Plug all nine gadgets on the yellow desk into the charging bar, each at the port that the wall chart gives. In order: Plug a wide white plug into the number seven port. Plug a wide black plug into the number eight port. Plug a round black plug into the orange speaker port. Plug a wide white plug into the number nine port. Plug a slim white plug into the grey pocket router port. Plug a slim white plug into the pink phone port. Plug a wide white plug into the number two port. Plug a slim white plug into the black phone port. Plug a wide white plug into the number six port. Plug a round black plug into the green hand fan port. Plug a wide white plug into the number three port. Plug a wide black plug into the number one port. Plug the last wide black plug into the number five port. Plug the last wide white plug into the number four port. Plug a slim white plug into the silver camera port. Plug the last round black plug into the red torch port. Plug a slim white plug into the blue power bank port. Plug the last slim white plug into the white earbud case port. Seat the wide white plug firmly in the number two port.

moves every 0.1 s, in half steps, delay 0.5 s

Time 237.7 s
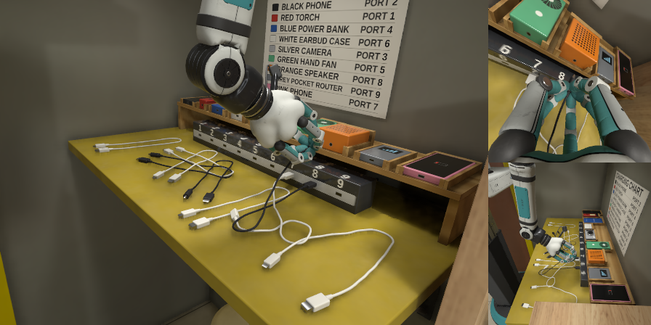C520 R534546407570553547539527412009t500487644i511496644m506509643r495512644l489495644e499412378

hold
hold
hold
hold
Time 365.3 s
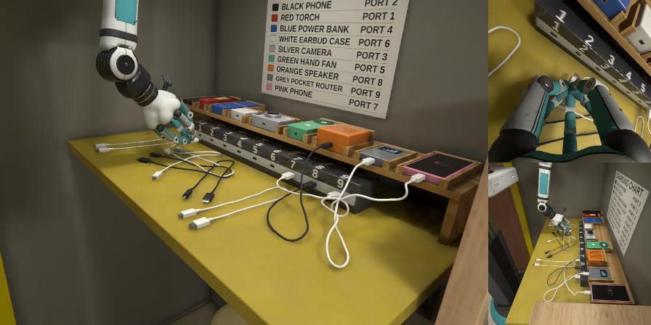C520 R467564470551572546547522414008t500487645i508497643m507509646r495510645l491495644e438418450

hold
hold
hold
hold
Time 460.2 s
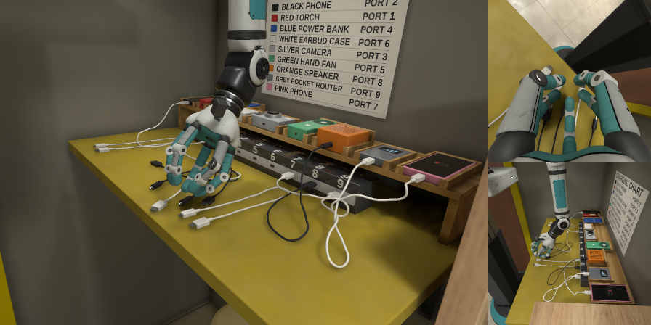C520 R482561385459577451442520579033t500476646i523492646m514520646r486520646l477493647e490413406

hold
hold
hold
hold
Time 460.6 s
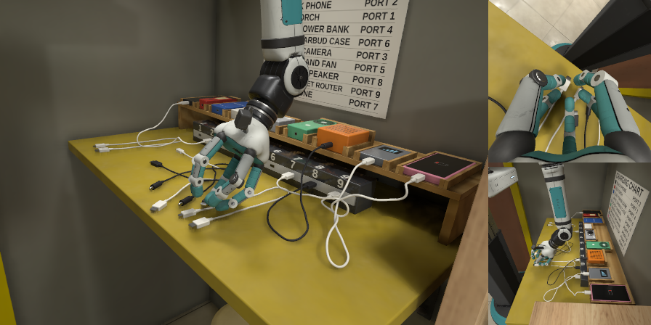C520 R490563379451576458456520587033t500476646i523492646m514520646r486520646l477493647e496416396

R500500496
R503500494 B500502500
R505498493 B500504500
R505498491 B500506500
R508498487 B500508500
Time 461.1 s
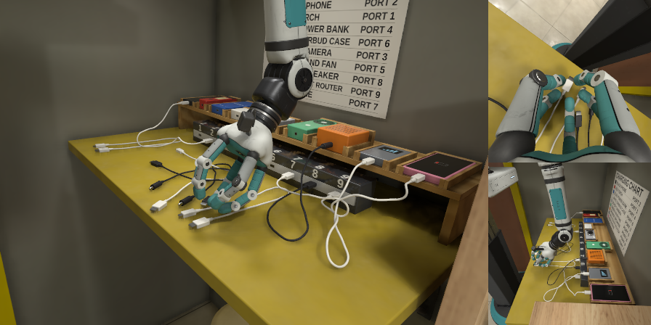C520 R491563379451576458456520587033t500476646i523492646m514520646r486520646l477493647e496417396

R510498485 B500510500
R514498483 B500512500
R514498479 B500513500
R515498478 B500514500
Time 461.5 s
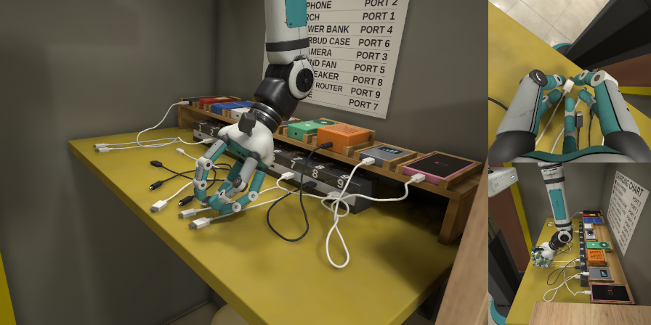C520 R491563378451576458456520587033t500476646i523492646m514520646r486520646l477493647e495417396

R517500478 B500515501
R519500476 B500515501
R519498476 B500515500
R519498476 B500516500
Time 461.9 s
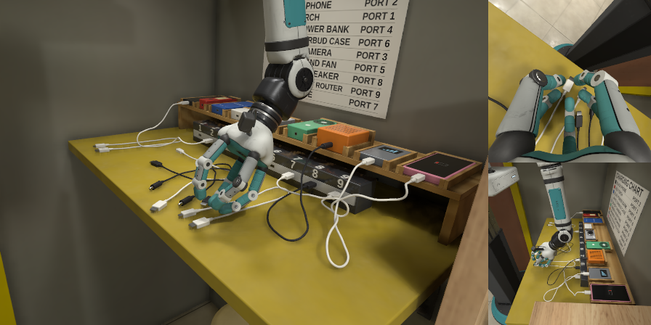C520 R491563378451577458456520587033t500476646i523492646m514520646r486520646l477493647e493417396

R517498476 B500515500
R515498478 B500514500
R514500479 B500514500
R514500481 B500513500
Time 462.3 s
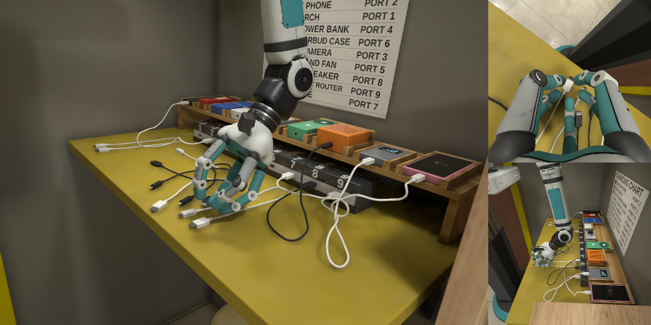C520 R491563378451576458456520587033t500476646i523492646m514520646r486520646l477493647e490418397

R512498483 B500511500
R510498485 B500509500
R508498487 B500507500
R507498491 B500505500
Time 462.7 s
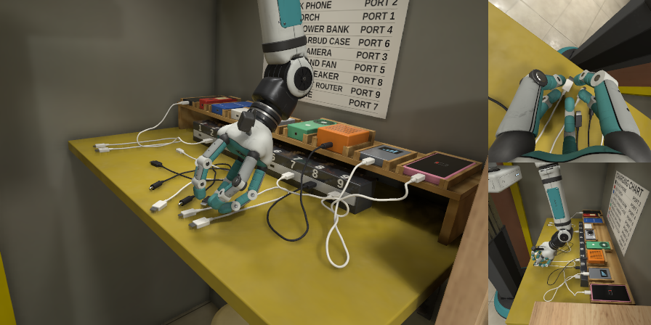C520 R491563378451576458456520587033t500476646i523492646m514520646r486520646l477493647e487419398

hold
R500500498 B500501500
hold
hold
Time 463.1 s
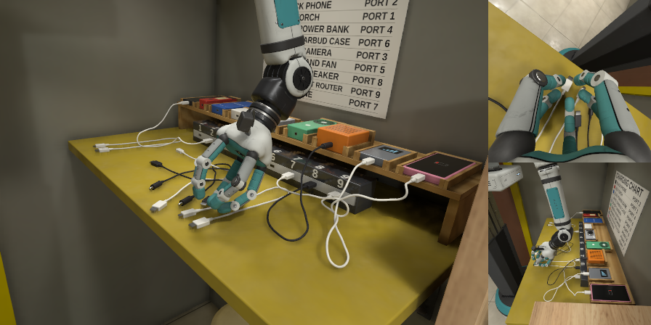C520 R490563379451576458456520587033t500476646i523492646m514520646r486520646l477493647e485420399

hold
R494506497
R488512497
R487520494
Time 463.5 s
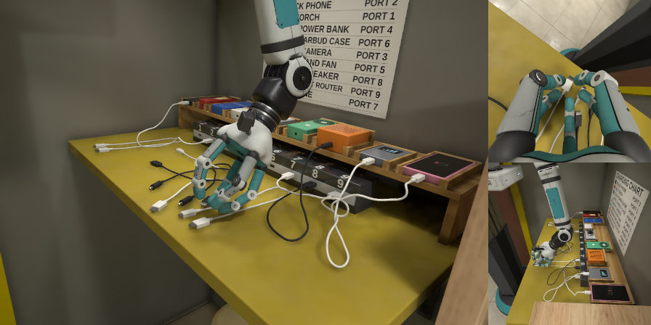C520 R491563379451576458456520587033t500476646i523492646m514520646r486520646l477493647e485420399

R489524495
R492520497
R498512500t500501500i499500500m499499500r501499500l502501500
R506514505t500505500i495501500m497496500r503496500l505502500
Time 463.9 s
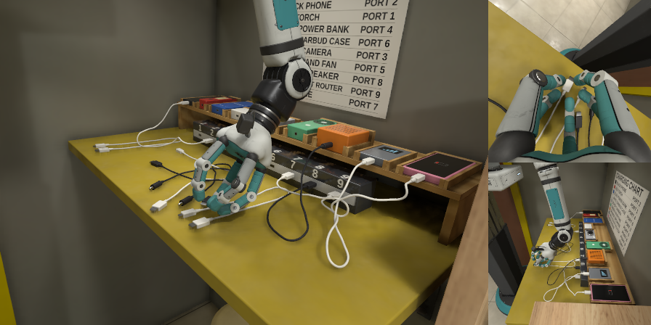C520 R490565378451576458456520587033t500476646i523492646m514520646r486520646l477493647e485421399

R509516509t500508500i492503500m495493500r504494500l508503500
R507514509t500510500i490503500m494491500r503492501
R502510504t500505500i495502500m497496500r498497502l501503502
R498506500t500504500i495502500m497496500r498498502l500503502
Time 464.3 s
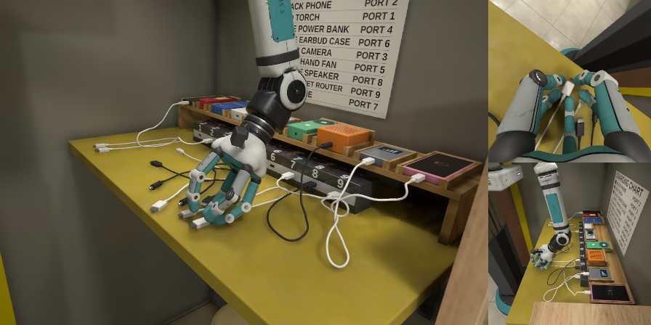C520 R488569378451576458456520587032t500476646i523492646m514520646r486519646l478493646e485425399

R498506498t500503499i496501498m497496498r497498501l499503501
Rt500504498i495502497m496495497r498497500l500503500
R496506498t500504498i495501498m495495497l500503500
R496506500t500506497i494502497m493493495r500495498l503504498
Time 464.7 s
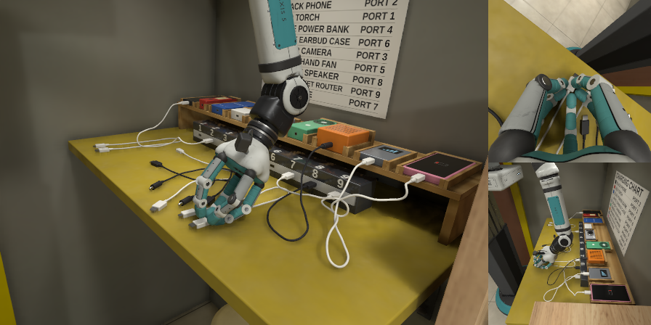C520 R490571380451576458456520587013t500485647i515495647m510512647r496511645l490494644e485428400

hold
hold
hold
hold
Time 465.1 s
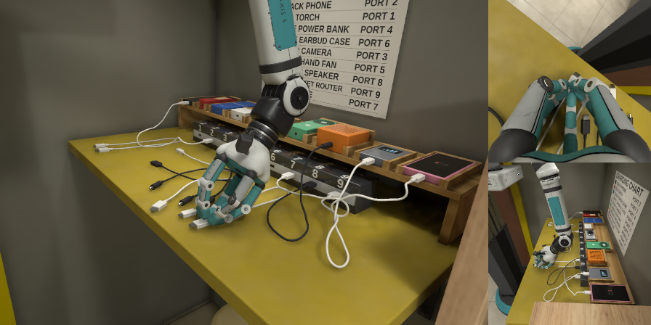C520 R490572380451577458456520587010t500486647i511496645m510511647r497510644l492494644e485428400

hold
R496502498
R496496498
R498490498
R498484500
R498480500t500504498i498501499m496496497r500497499l502503499
R496480500t500503499i500501500m497497498r499498500l501502500
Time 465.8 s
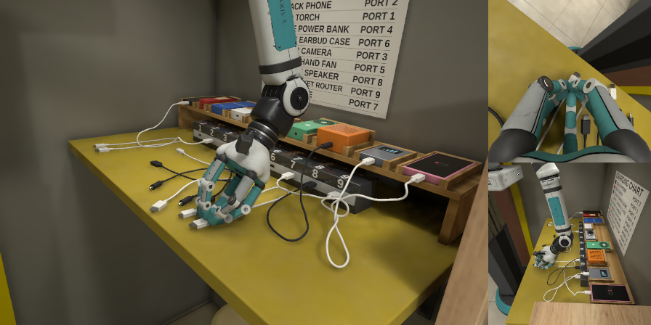C520 R490572380451577458456520587009t500486646i509497644m509510647r497509644l492494644e485429400

R498480498t500502501i502500503m498499501r496502502l496500502
R496482498t500502499i501500500m497498498r499498499l501501499
R496488498t500506496i495502497m494493495r503493496l506503496
Rt500507495i493502495m494492494r505492495l509503495
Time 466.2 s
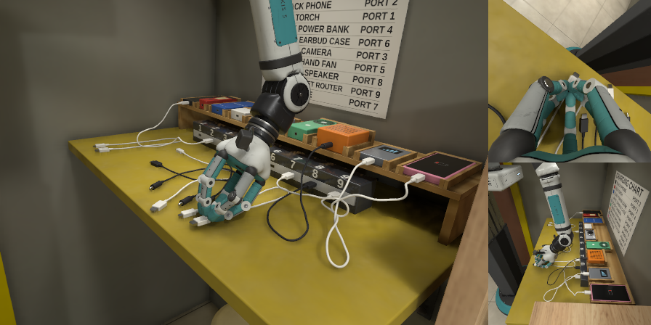C520 R490569380451577458456520587008t500487646i508497644m508510646r495510645l491496645e485426400

hold
Rt500506497
hold
Ri495502497r504493496
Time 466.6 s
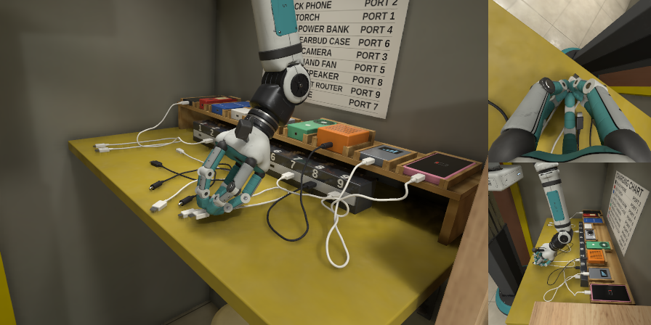C520 R490566379451577458456520587009t500487646i509497645m506509646r493510646l489496645e485422400

hold
hold
hold
hold
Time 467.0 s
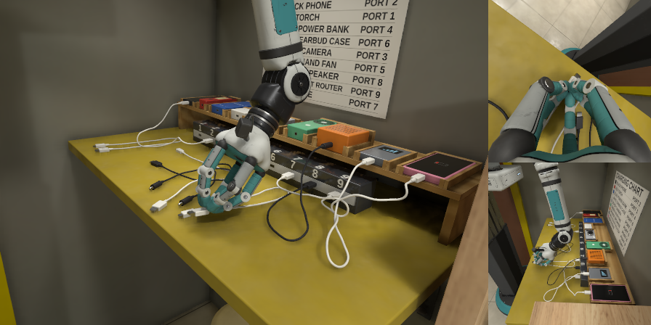C520 R490566379451576458456520587007t500488646i508497644m506509646r494510645l490496645e485422400

hold
hold
hold
hold
hold
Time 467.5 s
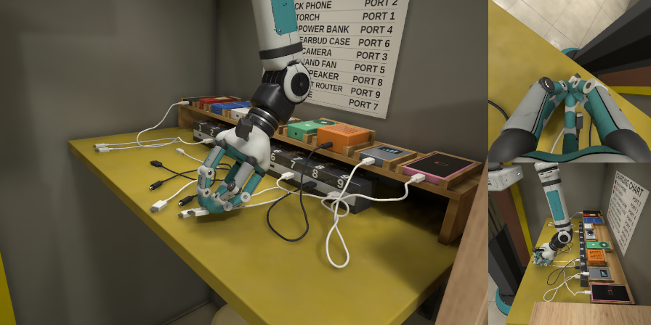C520 R490566379451576458456520587007t500488646i508497644m506509646r494510646l490496645e485422400

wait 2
R498496502500506500500
R497496506500514500500
R497494510500522500500
R497492512500530500500
R497490512500536500500
R496492514500536500500
R496492514502536500500
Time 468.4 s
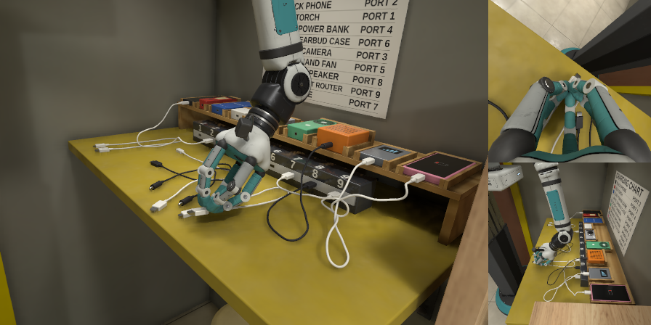C520 R490565380450576459459520589007t500488646i508497644m506509646r494510646l490496645e485422399

R494492513502538500500
R496490514500538500500
R496490514500536500500
R496490516500536500500
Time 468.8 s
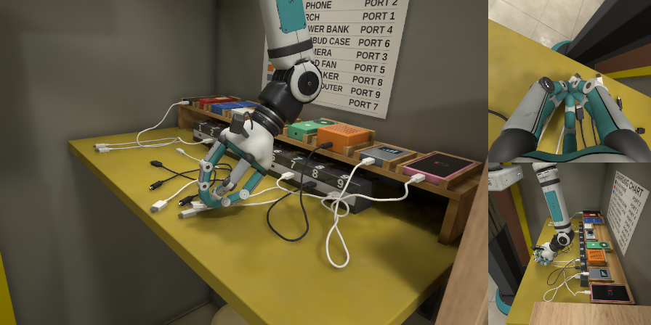C520 R489564383442576472480520596007t500488646i508497644m506509646r494510646l490496645e485423395

R494492515500536500500
R494492513502536500500
R496492514502536500500
R498494514500536500500
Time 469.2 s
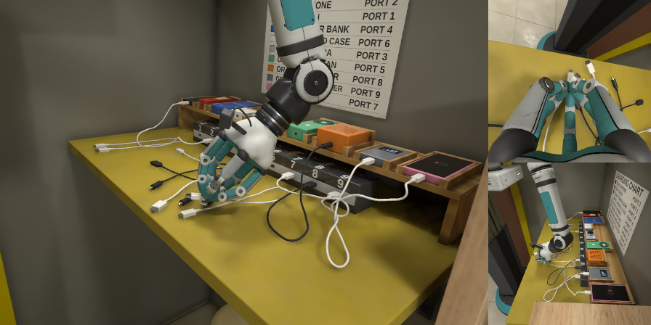C520 R489562387436576489508520598007t500488646i508497644m506509646r494510646l490496645e486422390

R498496516500536498500
R500496516500538498500
R500496516500538500500
R500498514502536500500
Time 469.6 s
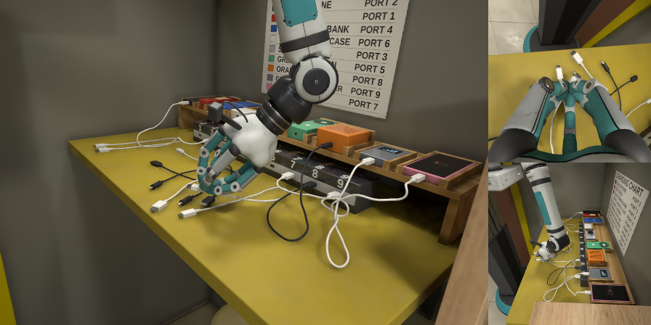C520 R488561391436576507534520592007t500488646i508497644m506509646r494510646l490496645e486420385

R500498516502536500500
R500496516500536500500
R500496516500536500500
R500496516500536500500
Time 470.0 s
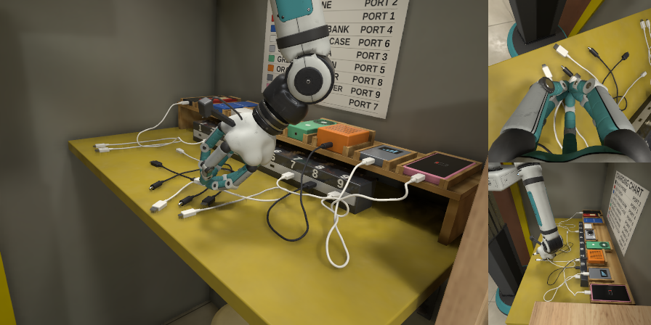C520 R489560395441577525559520578007t500488646i508497644m506509646r494510646l490496645e485418380

R500498516500536498500
R500498516500536498500
R498496516502536500500
R498496518502536500500
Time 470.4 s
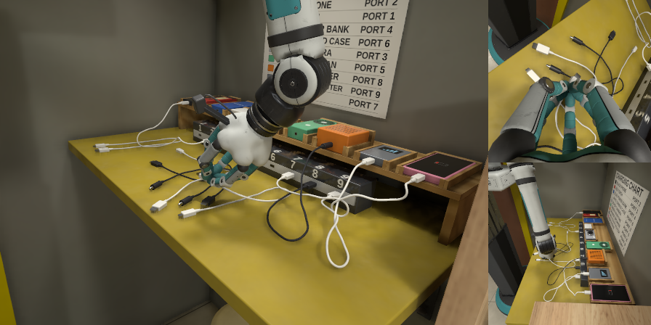C520 R490560399450577540578520559007t500488646i508497644m506509646r494510646l490496645e485416377

R498496518500536500500
R500496516500536500500
R500498516500538498500
R502498518500538498500
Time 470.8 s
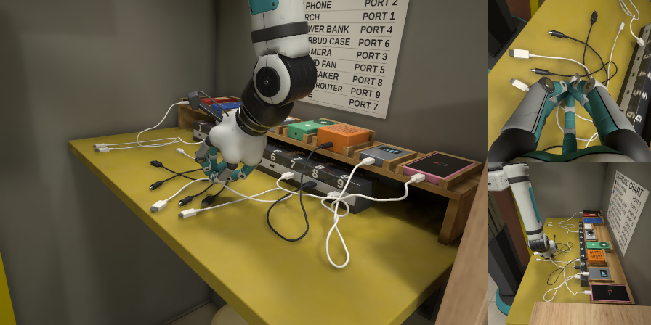C520 R490560403463577552591520536007t500488646i508497644m506509646r494510646l490496645e484414373

R506500519500536498500
R508502517500530496500
R507502513500524496500
R509502511498520496500
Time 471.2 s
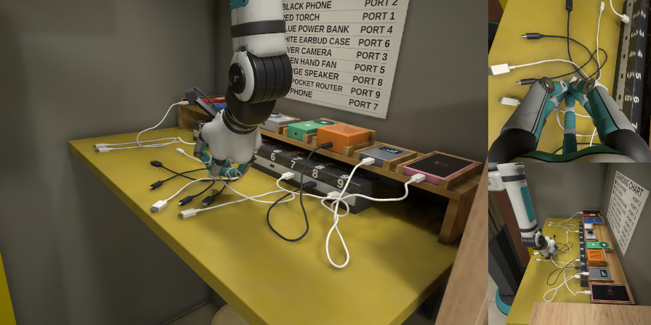C520 R491559407479577561598520509007t500488646i508497644m506509646r494510646l490496645e483412372

R509502511498520496500
R509502513498520496500
R509502513498520496500
R509502513500520496500
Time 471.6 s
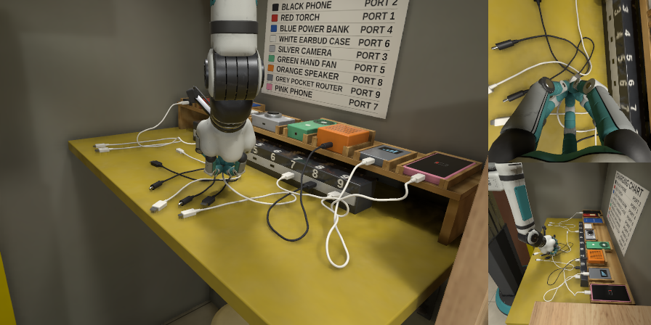C520 R494560411496577564597518484007t500488646i508497644m506509646r494510646l490496645e483411373

R509502511500522496500
R509502511498522496500
R509502513498520496500
R509502513498520496500
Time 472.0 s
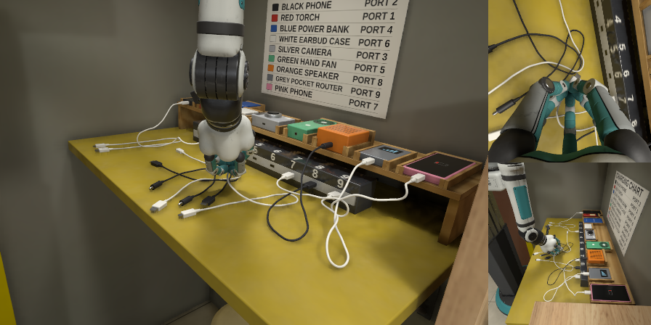C520 R497561414508578562594516469007t500488646i508497644m506509646r494510646l490496645e483411376

R511502511498520496500
R511502513498520496500
R509502513498520498500
R509502513496520498500
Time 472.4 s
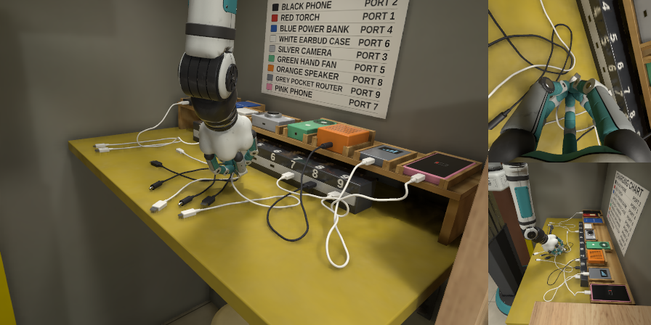C520 R499562417519578560588513454007t500488646i508497644m506509646r494510646l490496645e484411380

R511502513496522496500
R516504518496528496500
R519506524496534496500
R523506527496528496500
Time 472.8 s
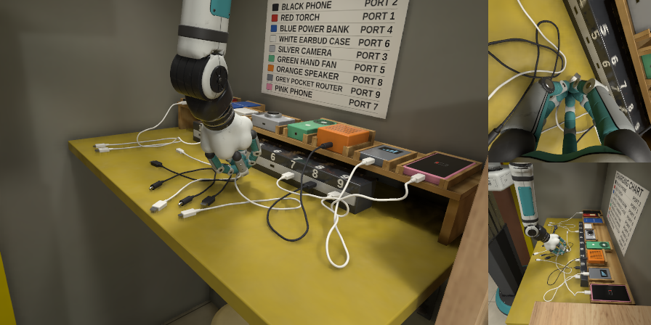C520 R502563419530578555580510441007t500488646i508497644m506509646r494510646l490496645e484412386

R523504525496518496500
R520502518498510498500
R513500512
R506498505
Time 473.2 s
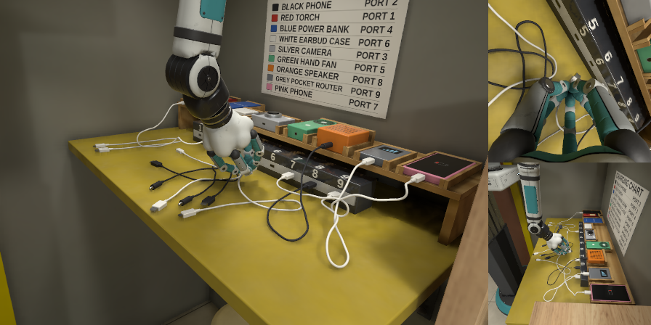C520 R506564423542579546568507427007t500488646i508497644m506509646r494510646l490496645e484413396

hold
R500498500
hold
hold
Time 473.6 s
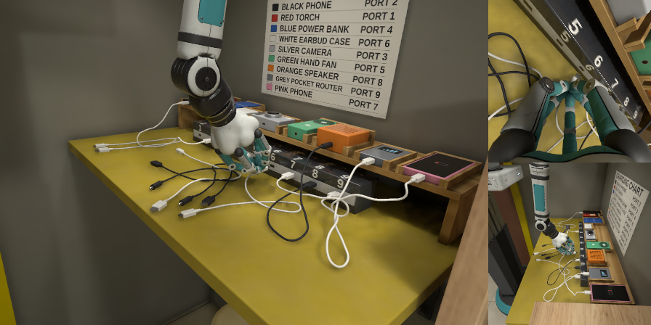C520 R511565428548578539558504419007t500488646i508497644m506509646r494510646l490496645e483414404

hold
R498500500
R500502502502502500500
R500500504502504502500
R500500504
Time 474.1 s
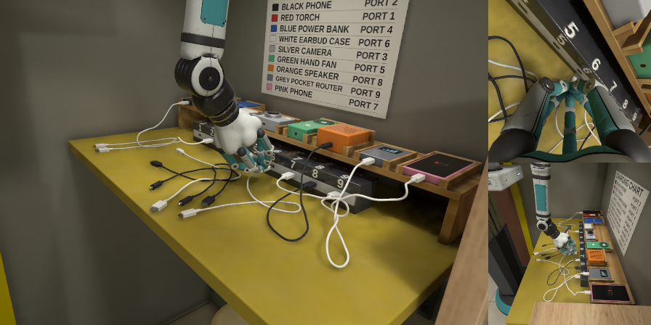C520 R512565428548578539558504419007t500488646i508497644m506509646r494510646l490496645e482414404

hold
R498500500502500500500
hold
R498498498
hold
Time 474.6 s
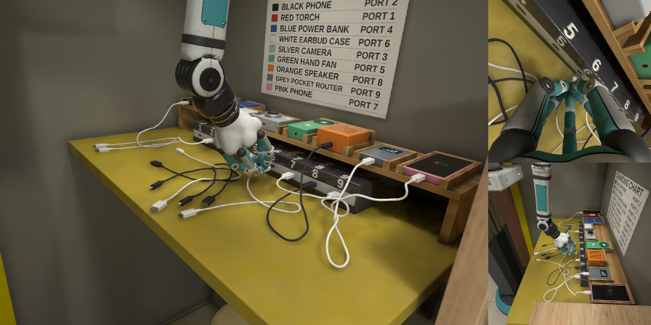C520 R512566429548579539557505418007t500488646i508497644m506509646r494510646l490496645e482415405

R500496500
R502496500
R504498500
R504498500
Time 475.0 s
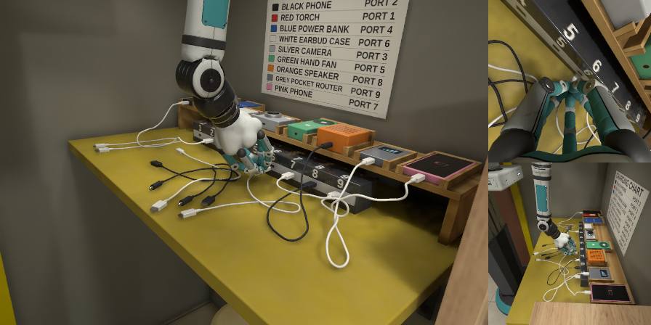C520 R512566429548578539557506418007t500488646i508497644m506509646r494510646l490496645e482415405

R504498502
R504498504
R504498504
R506498505
hold
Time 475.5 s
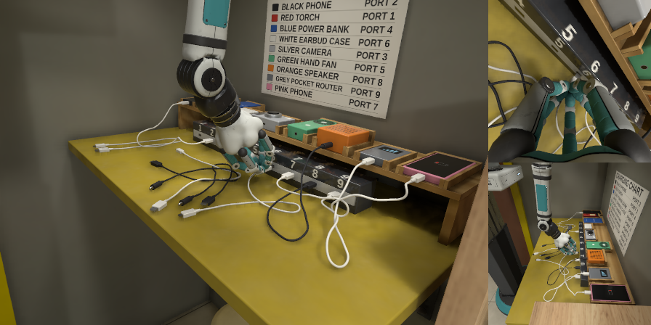C520 R513566429548578539557506418007t500488646i508497644m506509646r494510646l490496645e482415405

hold
R504496504
R503494506
R505494507
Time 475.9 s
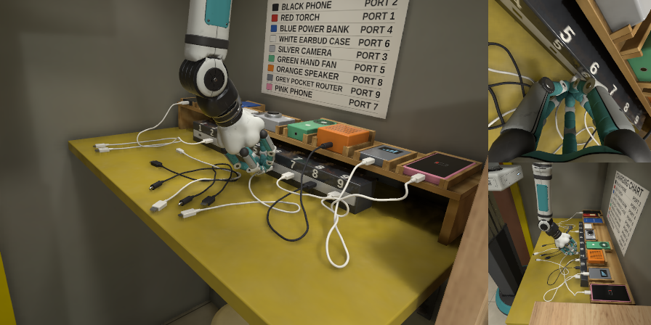C520 R513566430548579539557506418007t500488646i508497644m506509646r493510646l490496645e482415405

R509494509
R511494509
R513494512
R515496512502500498500t500505497l507503496
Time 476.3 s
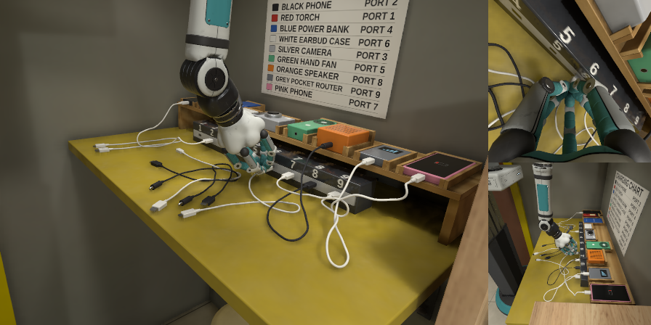C520 R514566430548579539557506418007t500488646i508497644m506509646r493510646l490495646e482414406

R517496512t500504498i497501498m498495497r507493495l506503496
R513498512
hold
R511498507
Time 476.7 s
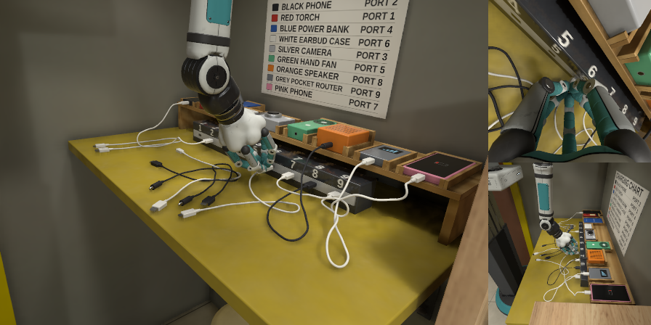C520 R514565431548579538556506418008t500488646i508497644m505509645r491511647l490496646e482414407

hold
Rt500502499i499500500m501497499r506495497l504502498
R506498503
R500498498
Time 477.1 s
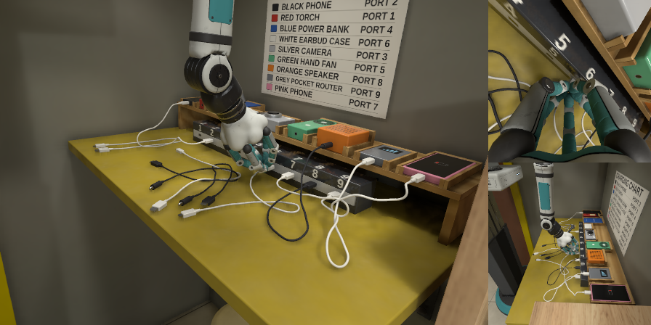C520 R515565432547579538556507417009t500488646i508497644m504509645r490511647l489496646e481413407

R498498498t500501499i501500500m501499500r505497498l502502499
R498500498t500499500i503499501m503502501r502500499l499501500
Rt500498500i505499502m504503501r501501499l496500501
Rt500498500r500502499
Ri503499501
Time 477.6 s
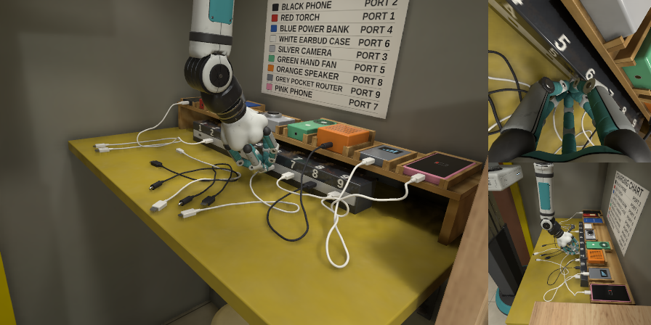C520 R515565432548579539556506418009t500488646i509497645m505509645r490511647l489495646e482413407

R498498498t500498500i502499500m501502500r500502500l497500500
Rt500497500i504499500m502503500r498503500l495499500
R494496495t500498500i502499500m501502500r499502500
R491494493502498502500t500496500i505499500m503504500r497504500l493499501
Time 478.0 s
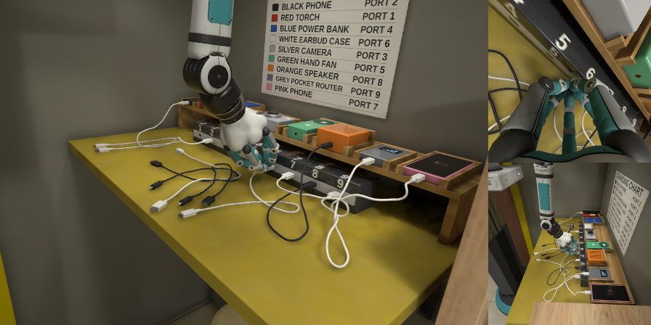C520 R515565432548578539556506418012t500486647i512496646m508511646r491511647l487495646e482414407

R489490491504496502500t500498500i502499500m502502500r499502500l498500500
R484484484507494505500t500495500i505498500m503504500r497504500l496499500
R478478479511490507500t500498500i502499500m501502500r499502500l499500500
R475468475513488508500t500496500i505499500m503504500r497504500l496499500
